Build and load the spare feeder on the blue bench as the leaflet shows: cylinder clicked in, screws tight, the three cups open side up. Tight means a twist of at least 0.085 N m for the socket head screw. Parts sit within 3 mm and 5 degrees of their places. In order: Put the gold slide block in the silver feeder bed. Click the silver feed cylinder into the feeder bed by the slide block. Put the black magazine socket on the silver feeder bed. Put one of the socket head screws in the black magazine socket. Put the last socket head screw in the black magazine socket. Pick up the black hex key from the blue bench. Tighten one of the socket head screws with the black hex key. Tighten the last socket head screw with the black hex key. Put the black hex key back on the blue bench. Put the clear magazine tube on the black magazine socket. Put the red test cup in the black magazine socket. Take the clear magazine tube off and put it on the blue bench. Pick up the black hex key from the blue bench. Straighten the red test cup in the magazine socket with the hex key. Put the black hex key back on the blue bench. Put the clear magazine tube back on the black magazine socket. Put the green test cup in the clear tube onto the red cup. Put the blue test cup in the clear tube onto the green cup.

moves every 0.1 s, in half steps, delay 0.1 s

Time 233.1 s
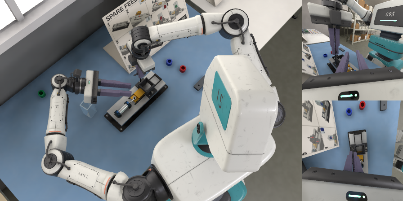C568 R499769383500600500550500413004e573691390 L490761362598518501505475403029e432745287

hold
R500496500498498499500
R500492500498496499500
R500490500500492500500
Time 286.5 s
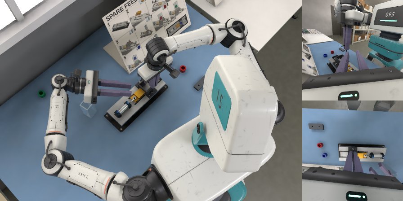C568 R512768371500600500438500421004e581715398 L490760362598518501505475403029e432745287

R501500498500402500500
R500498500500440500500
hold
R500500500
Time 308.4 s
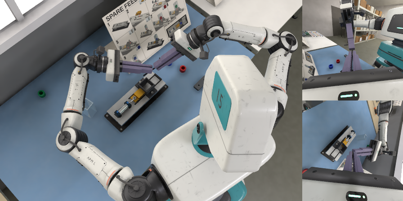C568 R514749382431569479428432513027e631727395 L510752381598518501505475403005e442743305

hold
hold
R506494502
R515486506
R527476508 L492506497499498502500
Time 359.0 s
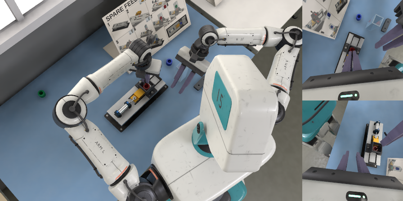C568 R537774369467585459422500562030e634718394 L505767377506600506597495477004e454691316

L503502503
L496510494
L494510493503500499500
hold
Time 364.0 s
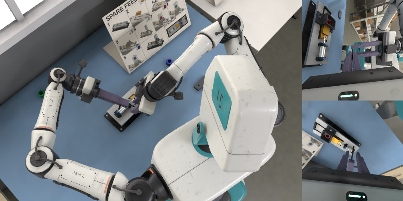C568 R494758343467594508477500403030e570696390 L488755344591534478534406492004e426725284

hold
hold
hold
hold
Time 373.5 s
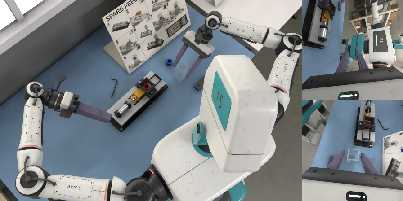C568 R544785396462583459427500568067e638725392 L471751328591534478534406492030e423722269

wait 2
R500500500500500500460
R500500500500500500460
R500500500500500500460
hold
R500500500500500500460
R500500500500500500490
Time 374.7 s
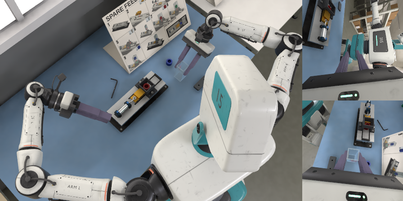C568 R544781396462583459427500568041e638724392 L471751328591534478534406492030e423722269

R504428506
R503440503
R502460501
R500484500
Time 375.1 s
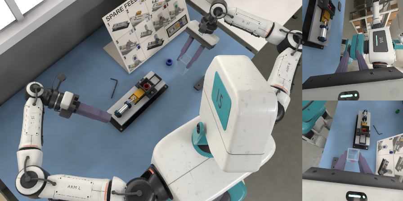C568 R544767397462583460427500569041e638720393 L471751328591534478534406492030e423722269

hold
hold
R500500500
R491494495
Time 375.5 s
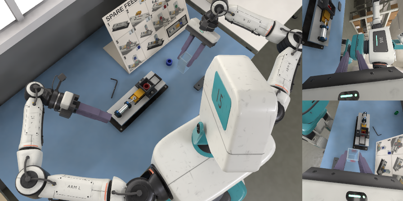C568 R545766397462583459427500568041e638720393 L471751328591534478534406492030e423722269

R475484487
R453474476e471484515 Le499500502
R438466466
R427462460
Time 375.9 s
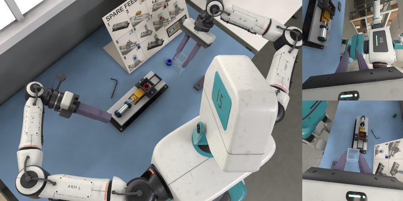C568 R535761392462583459427500568041e631717396 L471751328591534478534406492030e423722269

R422466458
R418474457
R416482456
R420490456e434488512
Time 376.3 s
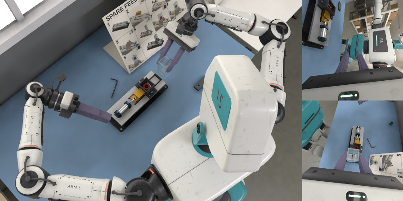C568 R517755382462583459427500568041e615714400 L471751328591534478534406492030e423722269

R426498458e440490507
R443510470e454498504
R466526483e471508502
R486528493e491510501
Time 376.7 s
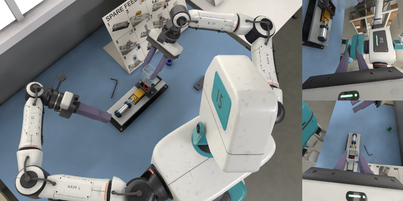C568 R505757375462583459427500568041e604714401 L471751328591534478534406493030e423722269

R497518497
R500508500
hold
hold
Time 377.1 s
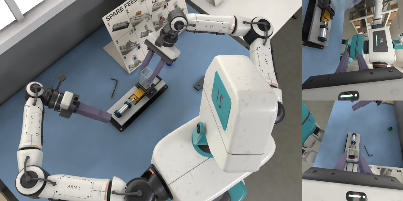C568 R504760375462583459427500568041e604715401 L471751328591534478534406492030e423722269

hold
R500508500
R502516501
R502516501
R500512500
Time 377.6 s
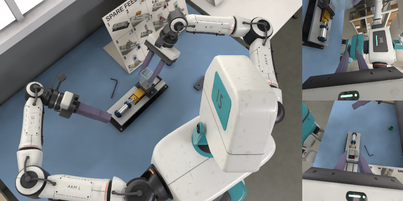C568 R504762375462583459427500568041e605716401 L471751328591534478534406492030e423722269

hold
R500502500
hold
hold
R500508500
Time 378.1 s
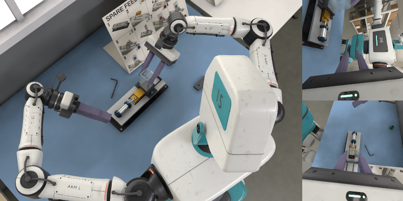C568 R504763375462583459427500568041e605716401 L471751328591534478534406492030e423722269

R500514500
R500510500
hold
hold
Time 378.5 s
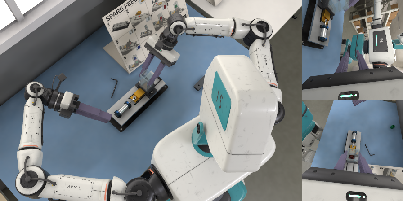C568 R504765375462583459427500568041e605717401 L471751328591534478534406492030e423722269

R500500500500500500522 L485506507504496506525
L470514519508492514500
L455522528509486521500
L445528533512482526500
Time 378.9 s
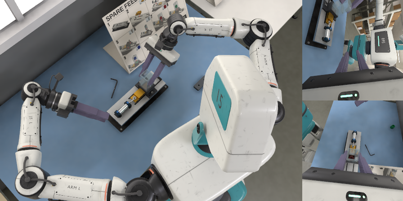C568 R504765375462583459427500568041e605717401 L467753331590541484540409491049e423721268

L441528533513482528500
R500496500 L438528535513482528500
R500478500 L437530537513482528500
R501456503 L437528537514480526500
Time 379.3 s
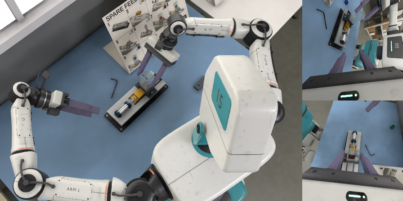C568 R504765375462583459427500568063e605717401 L453759338580560501560421490055e423719266

R511436510500502500500 L437526537515480529500
R524428522 L436526536515482529500
R543450544497506503500 L437526537513482528500
R561478561496512505500 L436526536513480528500e499492485
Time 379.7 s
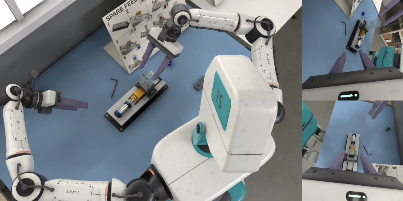C568 R508751379461583460428499569063e610712401 L439765346564574518576436492055e422718264

R570492569496514505500 L436524536513480528500e500488483
R570498569497514503500 L436524534515482529500
R570500569497514503500 L436524536515482529500
R570500569496514505500 L434524535514480526500
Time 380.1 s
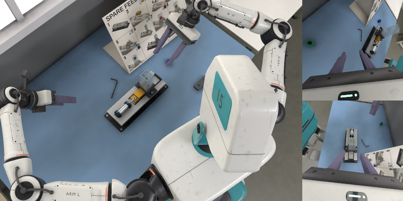C568 R523749394453580462436499577063e626715397 L425771354543584534589455498055e422717261

R570502569496514505500e552504481 L434522533514480526500
R567502567497512503500e543502482 L434522533513480528500
R555500554497510501500e528502487 L432522533515482529500
R539500538497508501500e518502492 L432522533515482529500
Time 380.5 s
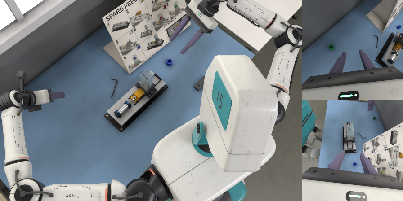C568 R538749409447577465444499583063e636716393 L410776362519586547596474508055e422718259

R518500520 L432520533513480528500
R506500507500502500500 L435520531514480526500
L443518528512484524500
L456512522509488521500
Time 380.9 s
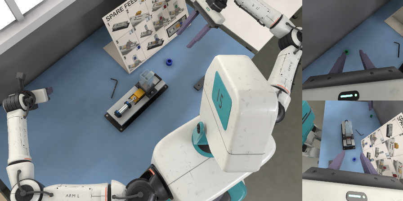C568 R542749413445576466447500585063e637716393 L395780369494582557598493520055e422719259

L474506514506492513500
L489504507
hold
L498500499500498500500
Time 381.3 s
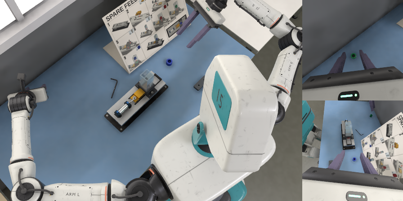C568 R542749413445576466447500585063e637716393 L390782371485579559597500525055e422720260

hold
hold
hold
L500516504
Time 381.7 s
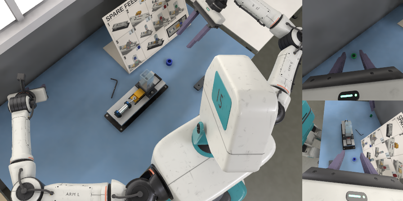C568 R542749413445576466447500585063e637716393 L390782371485579559597500525055e422720260

L498534510
L497548514
L497552514
L500548511
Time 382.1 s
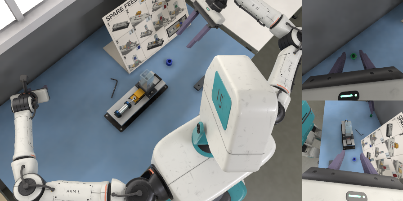C568 R542749413445576466447500585063e637716393 L389791374485579559597499525055e422723264

L500538506
L499524502
L500512500
hold
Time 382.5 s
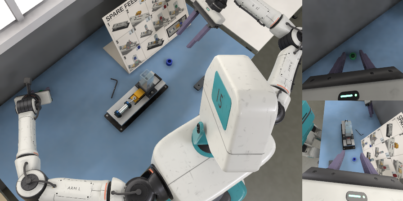C568 R542749413445576466447500585063e637716393 L389797375485579559597500525055e423725266

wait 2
L500500500500500500460
L498500499500500500460
L498500499500500500460
L500500500
L500500500500500500461
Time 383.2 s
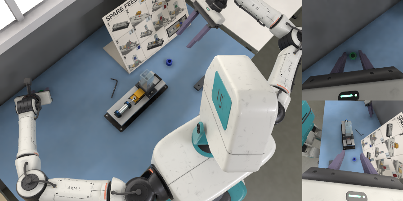C568 R542749413445576466447500585063e637716393 L389797375485579559597500525029e423726266

hold
L500492500
L500476500
L501458498
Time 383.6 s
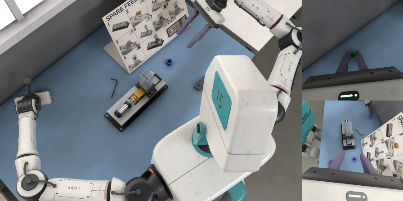C568 R542749413445576466447500585063e637716393 L389796375485579559597500525028e423725265

L502446494
L502444494
L502452494e498476489
L500468496
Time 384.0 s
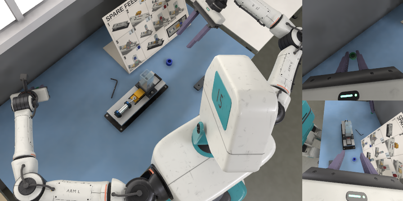C568 R542749413445576466447500585063e637716393 L389784374485579559597500525028e422720262

hold
L502498501
hold
hold
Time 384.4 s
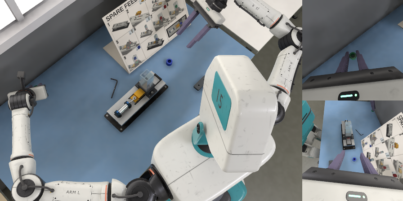C568 R542749413445576466447500585063e637716393 L390782373485579559597500525028e422719262

L523492502500502500500
L548484503
L571474503500504500500
L588470503500506500500
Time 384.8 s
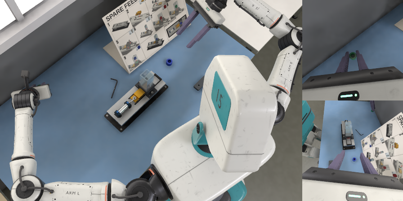C568 R542749413445576466447500585063e637716393 L397779374485579559597500524028e422718260

L595468503500506500500
L597466504500506500500
L599466505501506498500
L599468505499506497500e501480513
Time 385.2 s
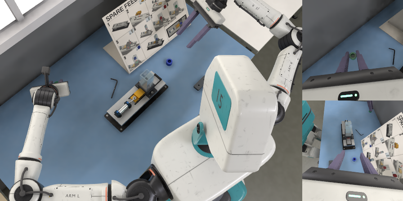C568 R542749413445576466447500585063e637716393 L418771375487579560598500520028e422715259

L597468504498506499500
L597468504498506499500
L599466505500506500500
L597466504500506500500
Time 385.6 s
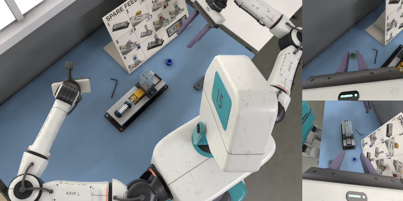C568 R542749413445576466447500585063e637716393 L440764376490579560599500516028e423711265

L597468504501506498500e509472540
L599468505499506497500
L599466505498506499500
L597466504500506500500
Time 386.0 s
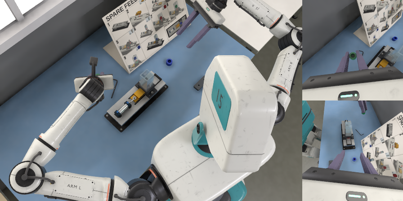C568 R542749413445576466447500585063e637716393 L462756377493579561599500512028e425705275

L597466504500506500500
L597468504500506500500
L596466506500506500500e535462562
L597468504500506500500e538458559
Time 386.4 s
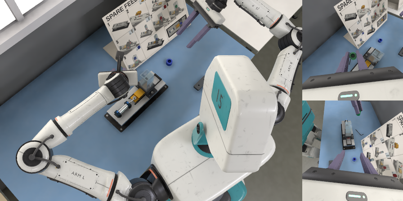C568 R542749413445576466447500585063e637716393 L483749378495579561600500508028e431697289

L594468505501506498500
L584476503501506498500
L559498503
L533518502500502500500
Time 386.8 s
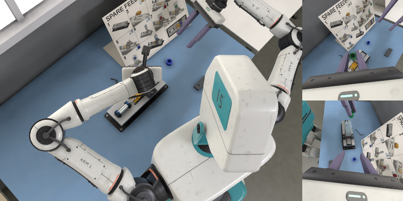C568 R542749413445576466447500585063e637716393 L503743379498579561600500504028e440691300

L515520501
L504512500
hold
L498502499
